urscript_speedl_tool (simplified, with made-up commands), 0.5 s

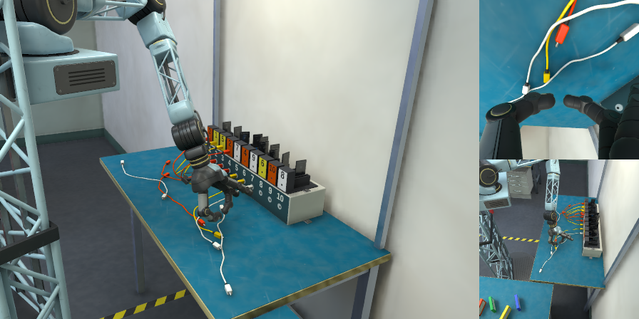R -32 624 1098, 39 92 -10, 55 -14 83, 13, tips 0 -19 157, 30 125 157, 0 17 160, -30 125 157. Camera 1493, 1 37 93, 100 -4 0

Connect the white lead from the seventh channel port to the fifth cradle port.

speedl(in_tool([-0.029, -0.112, 0.020, 0.33, 0.04, 0.61]), a=5)
rq_move(233)
set_thumb([0.000, 0.000, 0.000])
set_index([0.000, 0.000, 0.000])
set_middle([0.000, 0.000, 0.000])
set_ring([0.000, 0.000, 0.000])
